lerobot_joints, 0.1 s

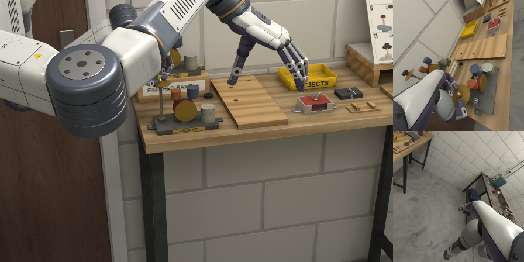R joints 82 25 -69 95 -130 91 -118, 622 -64 343, 0 0 -100, 100 0 0, 96, tips 15 -12 123, 21 106 124, 4 106 125, -13 107 122, -28 104 102. L joints -13 13 18 135 -11 -101 46, 350 420 125, 0 0 -100, -46 -89 0, 13, tips 18 -27 107, 18 -66 108, 7 -44 66, -10 -42 58, -22 -41 53. Torso joints 860. Base. Camera 594 -1068 757, -9 88 -46, 100 9 -2
{"right_j1.pos": 81.7, "right_j2.pos": 25.5, "right_j3.pos": -69.2, "right_j4.pos": 95.5, "right_j5.pos": -130.0, "right_j6.pos": 91.4, "right_j7.pos": -118.2, "right_grip.pos": 100, "right_thumb_x.pos": 15.0, "right_thumb_y.pos": -12.0, "right_thumb_z.pos": 123.1, "right_index_x.pos": 21.1, "right_index_y.pos": 105.6, "right_index_z.pos": 124.2, "right_middle_x.pos": 4.0, "right_middle_y.pos": 106.3, "right_middle_z.pos": 125.3, "right_ring_x.pos": -12.5, "right_ring_y.pos": 106.7, "right_ring_z.pos": 121.6, "right_little_x.pos": -28.1, "right_little_y.pos": 104.4, "right_little_z.pos": 102.2, "left_j1.pos": -13.0, "left_j2.pos": 13.3, "left_j3.pos": 18.2, "left_j4.pos": 134.6, "left_j5.pos": -11.3, "left_j6.pos": -101.0, "left_j7.pos": 45.9, "left_grip.pos": 14, "left_thumb_x.pos": 17.5, "left_thumb_y.pos": -26.6, "left_thumb_z.pos": 106.8, "left_index_x.pos": 17.6, "left_index_y.pos": -65.6, "left_index_z.pos": 107.8, "left_middle_x.pos": 6.5, "left_middle_y.pos": -44.0, "left_middle_z.pos": 65.6, "left_ring_x.pos": -9.9, "left_ring_y.pos": -41.6, "left_ring_z.pos": 58.4, "left_little_x.pos": -21.9, "left_little_y.pos": -41.0, "left_little_z.pos": 53.0, "t1.pos": 860.5, "forward.pos": 0.0, "left.pos": 0.0, "turn_left.pos": 0.0}

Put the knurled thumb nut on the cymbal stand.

{"right_j1.pos": 81.7, "right_j2.pos": 25.5, "right_j3.pos": -69.2, "right_j4.pos": 95.5, "right_j5.pos": -130.0, "right_j6.pos": 91.4, "right_j7.pos": -118.2, "right_grip.pos": 100, "right_thumb_x.pos": 14.9, "right_thumb_y.pos": -12.0, "right_thumb_z.pos": 123.1, "right_index_x.pos": 21.1, "right_index_y.pos": 105.6, "right_index_z.pos": 124.3, "right_middle_x.pos": 3.9, "right_middle_y.pos": 106.3, "right_middle_z.pos": 125.3, "right_ring_x.pos": -12.6, "right_ring_y.pos": 106.7, "right_ring_z.pos": 121.6, "right_little_x.pos": -28.2, "right_little_y.pos": 104.3, "right_little_z.pos": 102.2, "left_j1.pos": -13.0, "left_j2.pos": 13.3, "left_j3.pos": 18.2, "left_j4.pos": 134.7, "left_j5.pos": -11.4, "left_j6.pos": -101.0, "left_j7.pos": 45.9, "left_grip.pos": 17, "left_thumb_x.pos": 16.5, "left_thumb_y.pos": -25.1, "left_thumb_z.pos": 106.3, "left_index_x.pos": 17.0, "left_index_y.pos": -68.9, "left_index_z.pos": 107.4, "left_middle_x.pos": 6.5, "left_middle_y.pos": -44.1, "left_middle_z.pos": 71.8, "left_ring_x.pos": -9.9, "left_ring_y.pos": -40.7, "left_ring_z.pos": 63.7, "left_little_x.pos": -20.8, "left_little_y.pos": -39.1, "left_little_z.pos": 57.4, "t1.pos": 860.5, "forward.pos": 0.0, "left.pos": 0.0, "turn_left.pos": 0.0}
